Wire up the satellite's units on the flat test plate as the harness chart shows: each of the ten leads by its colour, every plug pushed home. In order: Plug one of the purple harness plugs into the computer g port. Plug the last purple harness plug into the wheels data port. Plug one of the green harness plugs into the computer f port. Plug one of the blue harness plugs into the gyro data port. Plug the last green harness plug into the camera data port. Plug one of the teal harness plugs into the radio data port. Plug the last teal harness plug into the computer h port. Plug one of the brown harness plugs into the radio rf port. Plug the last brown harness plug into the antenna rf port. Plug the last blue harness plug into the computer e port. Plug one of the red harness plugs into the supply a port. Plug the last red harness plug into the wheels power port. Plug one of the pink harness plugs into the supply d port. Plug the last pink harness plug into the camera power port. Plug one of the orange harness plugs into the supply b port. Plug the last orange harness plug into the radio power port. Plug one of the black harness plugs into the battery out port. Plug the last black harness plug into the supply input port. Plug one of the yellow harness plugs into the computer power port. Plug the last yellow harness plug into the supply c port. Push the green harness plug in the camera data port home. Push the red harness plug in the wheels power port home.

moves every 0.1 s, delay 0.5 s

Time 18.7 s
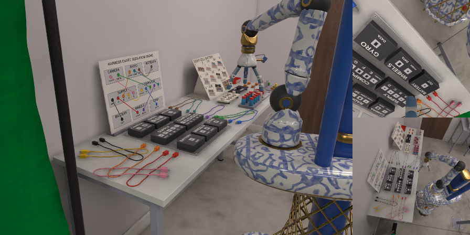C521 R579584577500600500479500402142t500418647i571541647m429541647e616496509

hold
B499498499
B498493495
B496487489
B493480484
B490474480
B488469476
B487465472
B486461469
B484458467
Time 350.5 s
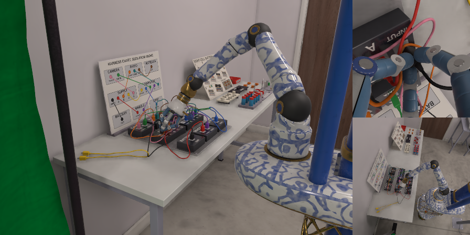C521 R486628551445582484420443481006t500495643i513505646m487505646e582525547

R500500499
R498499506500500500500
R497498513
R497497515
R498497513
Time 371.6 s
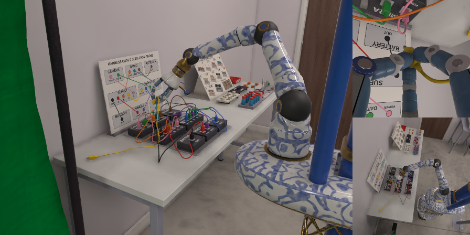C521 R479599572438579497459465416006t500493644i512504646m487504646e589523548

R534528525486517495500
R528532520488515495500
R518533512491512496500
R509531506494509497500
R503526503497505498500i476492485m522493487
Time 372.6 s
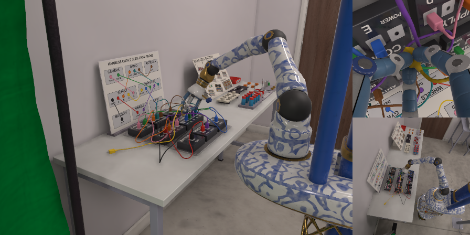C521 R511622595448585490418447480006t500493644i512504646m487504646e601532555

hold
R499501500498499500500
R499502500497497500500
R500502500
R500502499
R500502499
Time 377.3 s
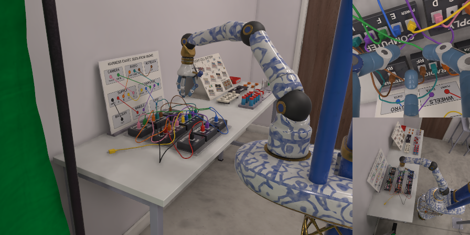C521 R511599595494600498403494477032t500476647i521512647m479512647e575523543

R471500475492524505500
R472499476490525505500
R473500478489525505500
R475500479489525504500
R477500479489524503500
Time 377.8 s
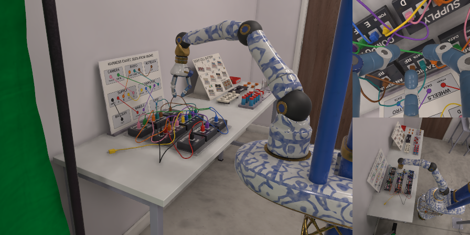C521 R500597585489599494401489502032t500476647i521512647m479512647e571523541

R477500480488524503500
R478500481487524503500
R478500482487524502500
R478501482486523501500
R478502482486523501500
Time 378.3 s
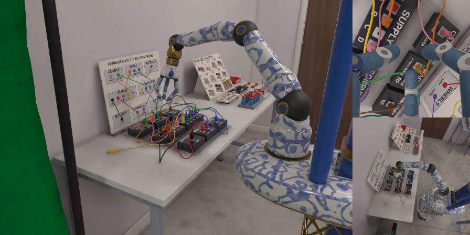C521 R485597573476596484414487549032t500476647i521512647m479512647e567523538

R479502482485523501500
R479503481484522500500
R479505482484522500500
R479506482484522499500
R480507482483521499500
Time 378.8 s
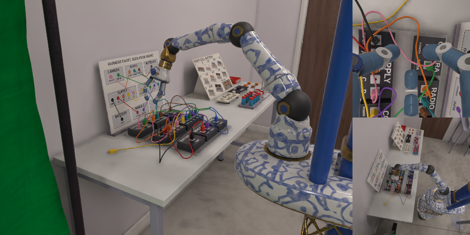C521 R472597562465590474444502583032t500476647i521512647m479512647e563524537

R479510482483520499500
R479512482482520498500
R480514483481519498500
R480518483481519498500e493515507
R481522484481518497500
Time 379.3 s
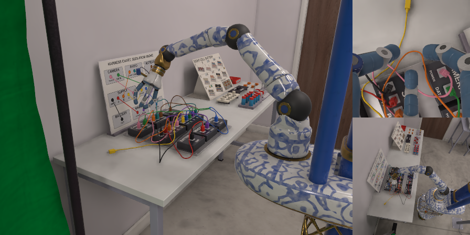C521 R460600552454582466483530594032t500476647i521512647m479512647e559526536

R483526485480518496500
R485532487480517496500
R488536489480516496500
R492537493482514497500
R495536496485511497500
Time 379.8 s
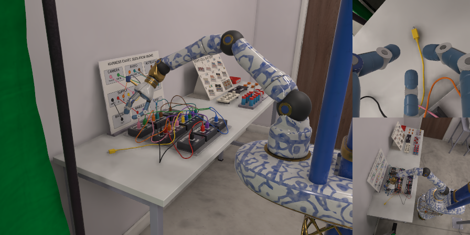C521 R450606543445572459515557580032t500476647i521512647m479512647e554532537

R496531497490507498500
R496524497495504499500
R498513498498502500500
hold
hold
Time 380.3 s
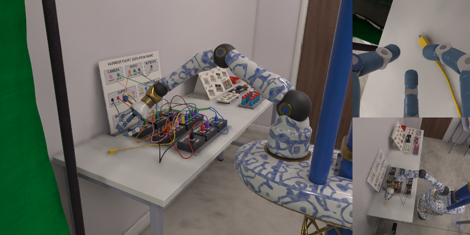C521 R442623536437561452541579546032t500476647i521512647m479512647e549545542

hold
R493503494500503500500
R486507488500505500500
R485512486500506500500
R488514489500505500500
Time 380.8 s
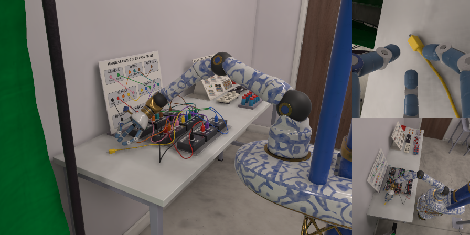C521 R441634535434557451546582534032t500476647i521512647m479512647e547553545

R492513494500503500500
R496510498
R499506499
hold
hold
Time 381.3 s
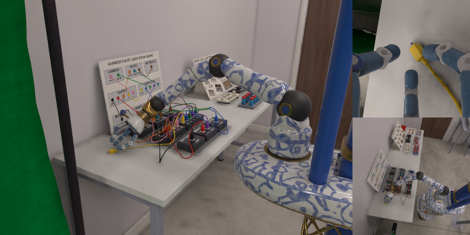C521 R436638530431558455549582531032t500476647i521512647m479512647e544555543

hold
R500500500t500505500i496497500m505497500
R500501500
R500502500t500505500i496497500m505497500
R500502500t500505500i495497500m505497500
R500502500t500505500m505497500
Rt500505500i495498500m505497500
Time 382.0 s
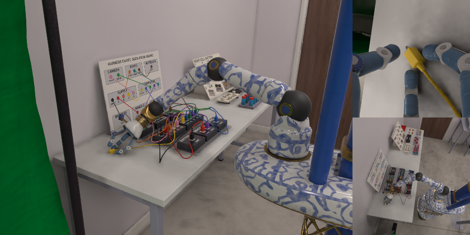C521 R434641529431558457549582530032t500476647i521512647m479512647e543558543

Rt500505500i499500500m501500500
Rt500502499i496499498m505498498
Rt500504497i492497496m509496495
Rt500506496i488494494m513494493
R500497500
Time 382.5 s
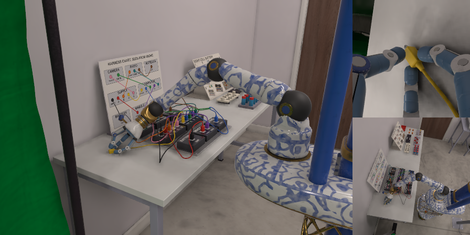C521 R434642529431558457549582530018t500483647i515508647m485508647e542559543

R500495500i488496494
R500491500
R500488500
R500485500m512496494
R500485500t500502499
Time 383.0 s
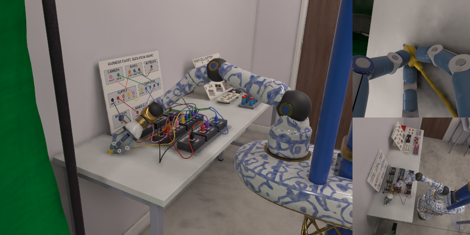C521 R434642529431558457549582530009t500491644i514506646m487505646e542559543

R500490500
hold
Ri488497495
hold
R500497499t500504498i486496493m515495492
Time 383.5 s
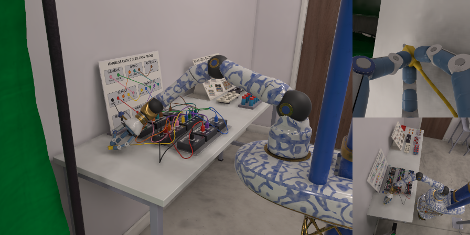C521 R434637529431558457549582530008t500491644i514505646m488505646e543555542

R501486500501500498500t500510495i479492488m521492487
R502473501502500495500t500510494i478492487m522491486
R504462502503501490500
R507455506504501485500
R515452511506502480500i478492486m522491486
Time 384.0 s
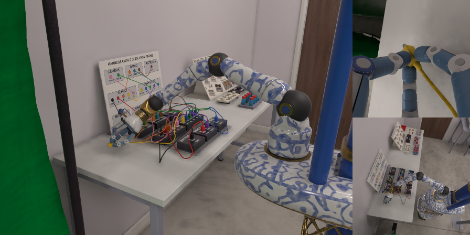C521 R434635529431558457549582530008t500491644i514505646m487504646e543553542

R522454518508502477500
R528462523509503475500
R532471526510503474500i478492487
R535480528510503474500m523492486
R536489528510503474500
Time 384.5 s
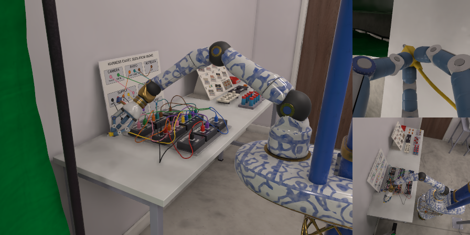C521 R436620531439568460560573533006t500493643i513505646m488504646e542540532

R535495528510504474500
R536498529511504474500
R537502529512503474500
R539506530512503474500
R539511531512504475500
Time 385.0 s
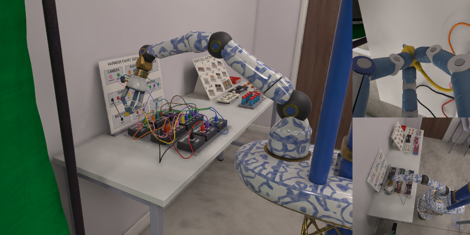C521 R452602544473593475586535538006t500493643i513505646m488504646e540532520

R539517531512504476500
R535526527510503479500t500508496i477493487
R529533521509502483500
R518536513507501487500
R508535506505500491500i477493486m524493485
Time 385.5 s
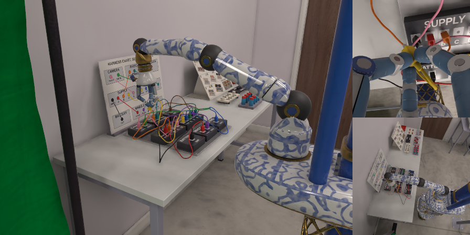C521 R470601558512599494594491534006t500493643i513505646m488504646e532545521

R503531503
R501524501
R501516500
R501509500
R503503500t500510494i478490486m522490486
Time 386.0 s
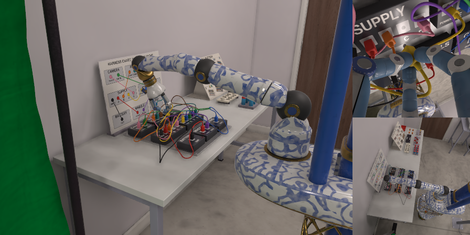C521 R490615573548587510584451523006t500493643i513505646m488504646e528558523

R505500500
R507500500
R507500500
R508500499
R508499499
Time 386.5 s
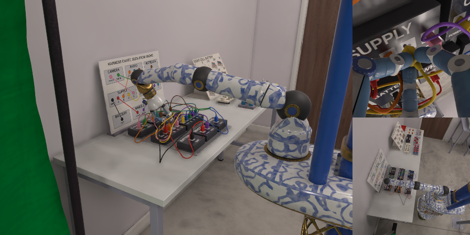C521 R491627574551585512582447522006t500493643i513505646m488504646e527564523

hold
hold
hold
R499501501499499498500
R497502501498498496500
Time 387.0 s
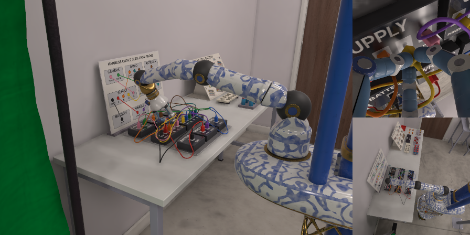C521 R494627574551585512582448522006t500493643i513505646m488504646e527557520

R497503500499498497500
hold
R501502500
R500503500
R500504500
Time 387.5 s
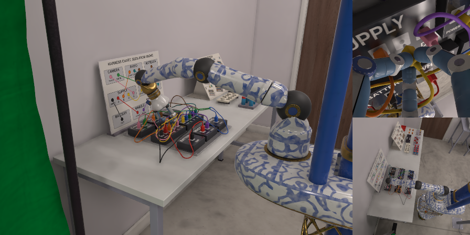C521 R495627574552585512582447523006t500493643i513505646m488504646e527556520

R500505500
R500507500
R500508500
R500509500
R501510500
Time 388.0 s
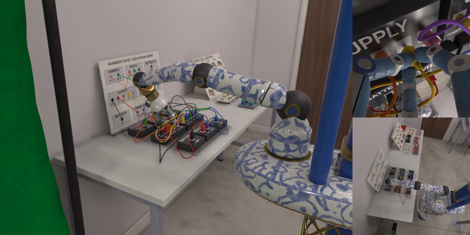C521 R495628574554583512580445525006t500493643i513505646m488504646e527560521

hold
hold
R500504500t500508496i479489487
R500502500t500502498i485493491m515494491
R500501500t500491502i497500498m502501498
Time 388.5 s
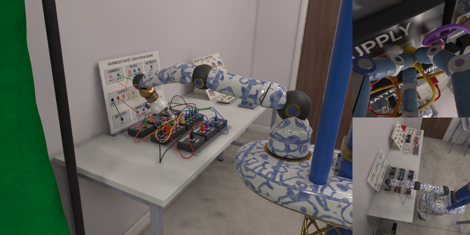C521 R494630574554583513580445524006t500494643i513505646m488504646e526562521

R500501500t500483504i506505501m493507501
Rt500482504i507506501m492508501
R500499500t500489502i508506501m491508501
R500497500i504503500m493505500
R500497500t500497501i501501500m495503500
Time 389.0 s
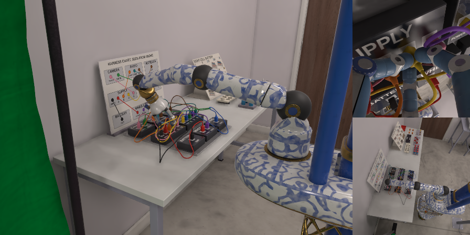C521 R494631574554583513580445524006t500494643i513506646m488504646e526562521

R500494500t500498501
R500491500t500500501
R500487500
R501483500t500501500m500500501
R501479500499500505500
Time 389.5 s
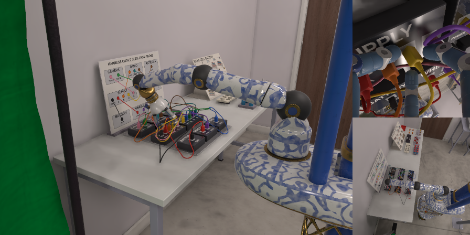C521 R494631574554583512580445525032t500477646i521512646m479513646e526562521

R501476500497500511500
R503470500496500517500m499501501
R503465500496500520500
R503462499495500520500m500503500e533447499
R502465501495500520500m501500500e535456502
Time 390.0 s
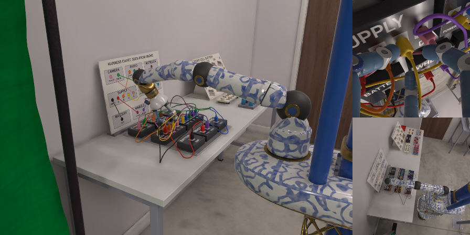C521 R494625574554583512580445525033t500476647i521512646m478513646e527559521

R502470501496500518500m501499499
R502476500497500514500
R500486500498500508500
hold
hold
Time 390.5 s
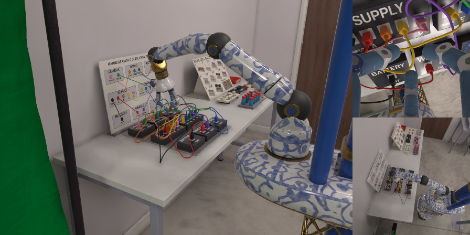C521 R494608574523597505593476528032t500476647i521512646m478513647e539533519

hold
hold
hold
hold
hold
